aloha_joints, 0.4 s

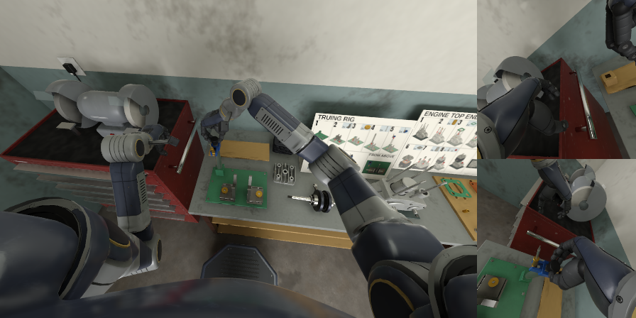R joints -2 67 -57 69 66 -74 -19, 501 143 271, 0 0 -100, 22 97 0, 21, tips 14 29 123, 24 65 125, 6 65 125, -10 40 63, -21 39 57. L joints 59 17 -41 123 10 -85 5, 464 331 257, 21 8 -97, -94 -25 -23, 56, tips 15 -12 125, 24 -82 125, 7 -83 125, -10 -40 66, -22 -39 59. Torso joints 660. Base. Camera 106 8 730, 56 6 -82, 11 -99 0
[1.031, 0.301, -0.723, 2.143, 0.166, -1.481, 0.083, 0.58, 0.015, -0.012, 0.125, 0.024, -0.082, 0.125, 0.007, -0.083, 0.125, -0.010, -0.040, 0.066, -0.022, -0.039, 0.059, -0.040, 1.165, -0.994, 1.200, 1.153, -1.288, -0.332, 0.22, 0.014, 0.029, 0.123, 0.024, 0.065, 0.125, 0.006, 0.065, 0.125, -0.010, 0.040, 0.063, -0.021, 0.039, 0.057, 0.660, 0.000, 0.000, 0.000]

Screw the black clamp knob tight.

[1.032, 0.298, -0.723, 2.141, 0.164, -1.477, 0.081, 0.58, 0.015, -0.011, 0.125, 0.024, -0.083, 0.125, 0.007, -0.083, 0.125, -0.010, -0.040, 0.066, -0.021, -0.039, 0.059, -0.169, 1.068, -0.958, 1.390, 0.476, -1.500, 0.682, 0.06, 0.017, 0.044, 0.120, 0.022, 0.057, 0.123, 0.006, 0.055, 0.122, -0.010, 0.040, 0.060, -0.020, 0.040, 0.054, 0.661, 0.000, 0.000, 0.000]
